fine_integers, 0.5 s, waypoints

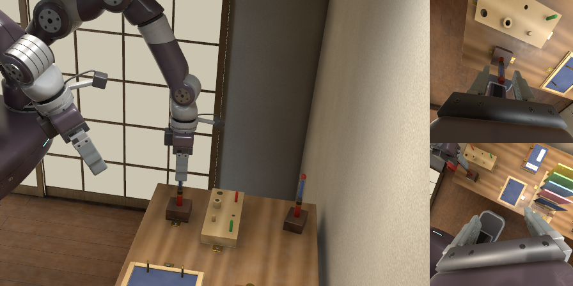R 340 -128 349, 34 27 -90, 61 -79 -1, 94. L 456 186 142, -1 0 -100, 21 -98 0, 50. Base. Camera 697 -997 898, -12 87 -49, 98 17 7
34012,-12800,34907,-27672,-9465,-6283,9400,45632,18560,14195,-31224,-3333,97,5030,0,0,0

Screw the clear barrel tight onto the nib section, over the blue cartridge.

33984,-12797,34916,-27674,-9467,-6285,9400,43482,18579,22560,-31223,-3348,87,5030,12,2,0
